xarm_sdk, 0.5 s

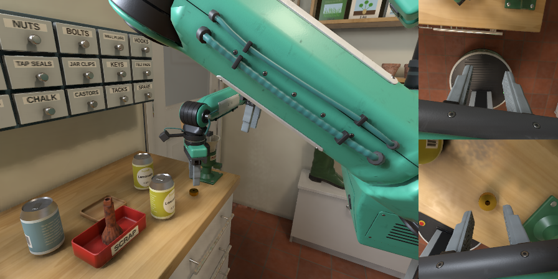R 552 -2 61, 1 1 -100, 67 -75 0, 40. L 395 -30 251, 16 -2 -99, -16 -99 0, 42. Camera 257 563 412, 38 -87 -33, -91 -41 3
right.set_servo_cartesian([552.3, -2.2, 61.4, -180.0, -0.4, 41.8])
right.set_gripper_position(313)
left.set_servo_cartesian([394.9, -30.3, 250.8, -179.8, -9.2, -9.1])
left.set_gripper_position(322)

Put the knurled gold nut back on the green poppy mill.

right.set_servo_cartesian([552.9, -1.5, 25.2, -180.0, -0.4, 41.7])
left.set_servo_cartesian([395.0, -30.2, 250.7, -179.8, -9.2, -9.1])
